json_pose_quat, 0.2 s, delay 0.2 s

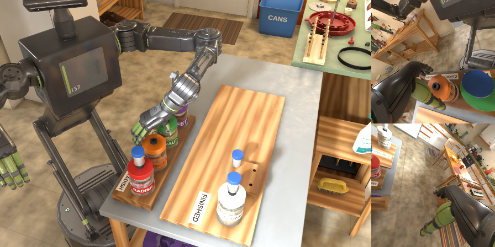R 360 -352 280, 0 0 -100, 100 0 0, 96, tips 15 -12 123, 21 106 124, 4 106 125, -13 107 122, -28 104 102. L 403 55 162, 0 0 -100, 50 86 0, 95, tips 15 8 124, 21 -101 125, 4 -102 125, -13 -102 122, -28 -101 104. Base. Camera 1112 -414 991, -56 48 -68, 65 76 0
{"right": {"position": [0.360, -0.352, 0.280], "rotation": [0.001, -0.707, -0.707, 0.000], "gripper": 0.096, "thumb": [0.015, -0.012, 0.123], "index": [0.021, 0.106, 0.124], "middle": [0.004, 0.106, 0.125], "ring": [-0.013, 0.107, 0.122], "little": [-0.028, 0.104, 0.102]}, "left": {"position": [0.403, 0.055, 0.162], "rotation": [0.001, -0.261, -0.965, 0.002], "gripper": 0.095, "thumb": [0.015, 0.008, 0.124], "index": [0.021, -0.101, 0.125], "middle": [0.004, -0.102, 0.125], "ring": [-0.013, -0.102, 0.122], "little": [-0.028, -0.101, 0.104]}, "base": [0.000, 0.000, 0.000]}

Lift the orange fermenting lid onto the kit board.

{"left": {"position": [0.406, 0.060, 0.162], "rotation": [0.001, -0.583, -0.812, 0.000], "gripper": 0.094, "middle": [0.004, -0.102, 0.126], "little": [-0.028, -0.102, 0.104]}}
